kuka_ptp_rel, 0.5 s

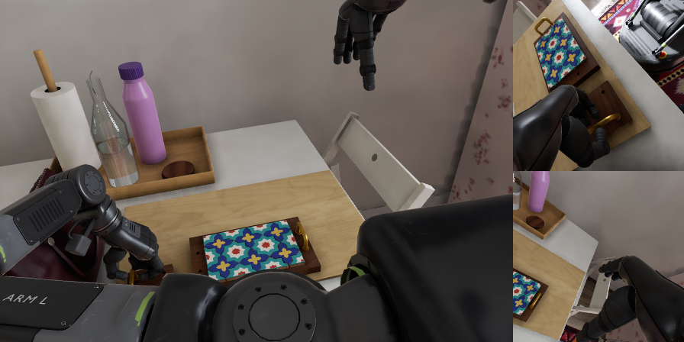R joints 129 14 -77 97 -94 102 -98, 437 22 409, 0 0 -100, 100 0 0, 96, tips 15 -12 123, 21 106 124, 4 106 125, -13 107 122, -28 104 102. L joints 101 77 -109 92 109 -69 -77, 413 444 45, -2 31 -95, -6 95 31, 8, tips 18 -31 106, 18 -63 108, 7 -43 74, -10 -41 66, -22 -40 59. Torso joints 207. Base. Camera -105 247 621, 82 -9 -57, -15 -99 -6

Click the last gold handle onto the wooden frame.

L: GRIP(0.0)
L: SET_thumb({thumb_x 0.1, thumb_y -5.1, thumb_z 0.0})
L: SET_index({index_x 0.6, index_y 7.2, index_z 0.2})
